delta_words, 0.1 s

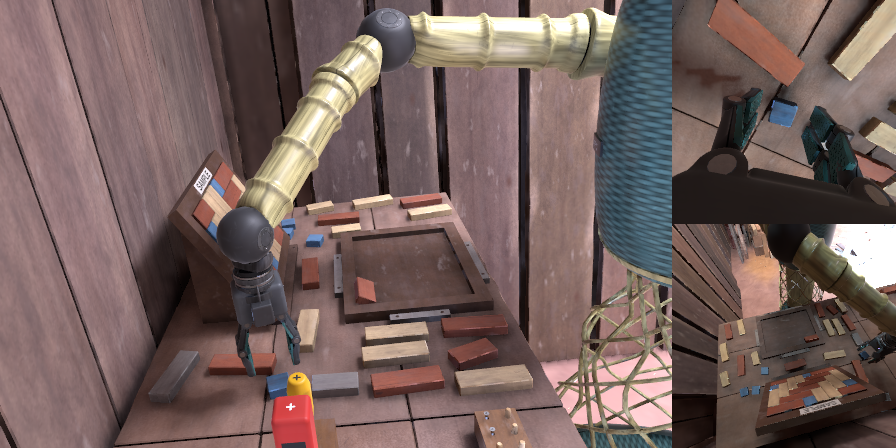R -171 574 741, 2 100 1, 97 -2 26, 64. Base. Camera 642, -4 42 91, 99 10 0

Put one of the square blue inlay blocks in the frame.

R left 4 down 4 near 3 tipleft 1 B500500500
